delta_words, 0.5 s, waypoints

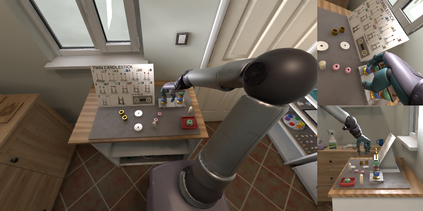R 58 568 509, 1 100 -1, -74 1 67, 44, tips 15 17 124, 24 76 125, 6 76 126, -10 41 65, -21 39 58. Base. Head -4 52. Camera 753, 0 78 62, 100 0 0

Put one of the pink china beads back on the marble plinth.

R left 47 down 117 near 16 ccw 30 tipleft 1 open 1t500500500i500500500m500500500r500499501l500500501 B500500500
